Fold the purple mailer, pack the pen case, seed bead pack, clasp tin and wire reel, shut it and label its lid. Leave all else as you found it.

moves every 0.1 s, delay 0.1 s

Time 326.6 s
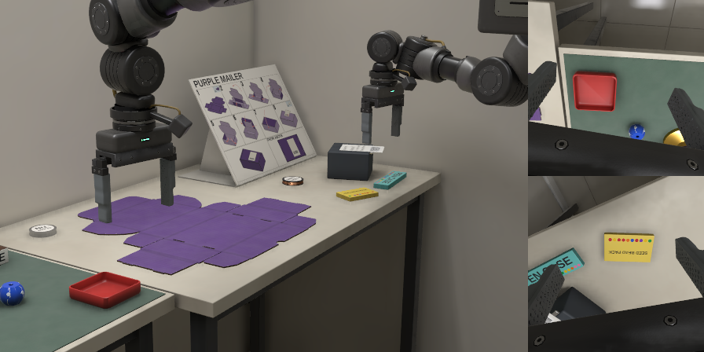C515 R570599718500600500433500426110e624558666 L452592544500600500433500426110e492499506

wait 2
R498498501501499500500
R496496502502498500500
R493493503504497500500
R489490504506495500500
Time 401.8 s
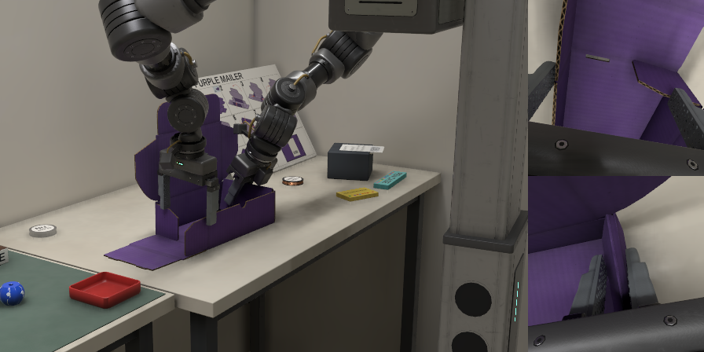C515 R483629687457585531559500581016e548548724 L463621634497599512418490557110e449522574

L501499500
R500499499
hold
hold
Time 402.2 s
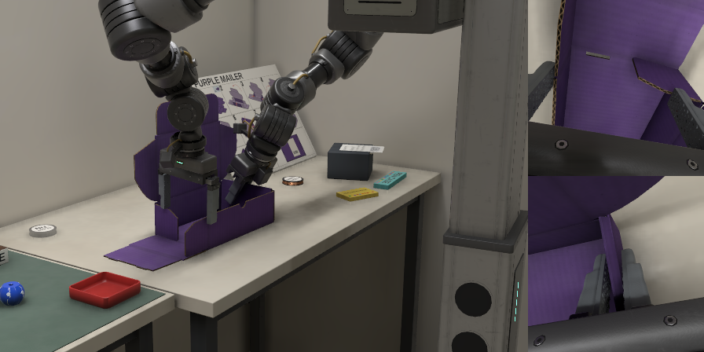C515 R483628687457585531559500581012e548548724 L463621634497599511418491557110e449522575

R500500500
hold
hold
hold
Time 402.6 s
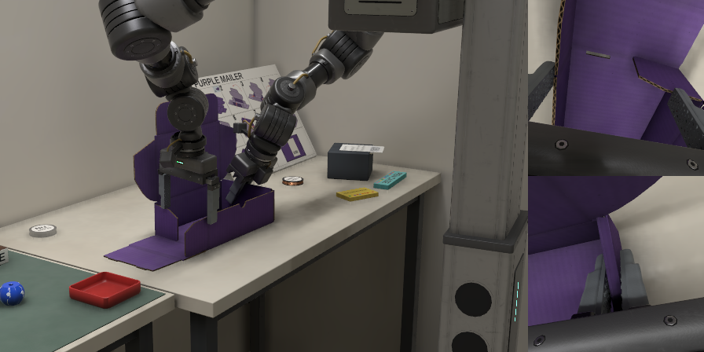C515 R483628687457585531559500581010e548548724 L463621634497599511418492557110e449522575

hold
R502500499
R503499499 L501500499
hold
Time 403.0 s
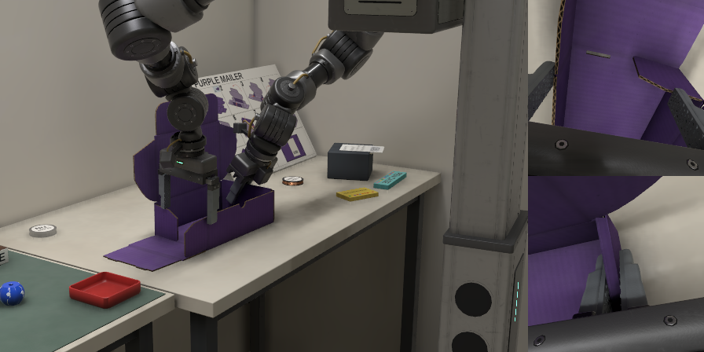C515 R483628686457585531559500581009e548548724 L463621634497599511418492557110e449522575

hold
L500501500
hold
hold
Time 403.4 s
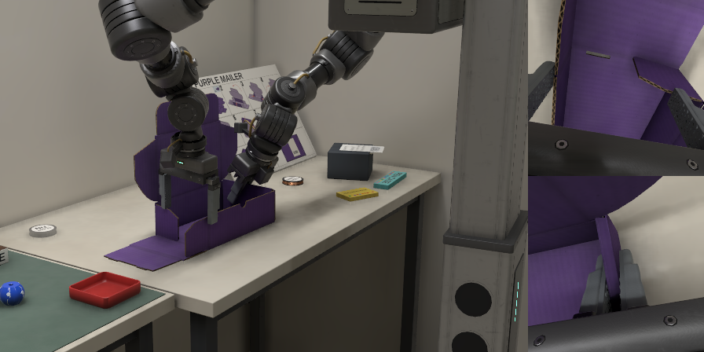C515 R483628687457585532559499581009e548549724 L463621634497599511418492557110e449522575

hold
hold
R500500499499500500510
hold
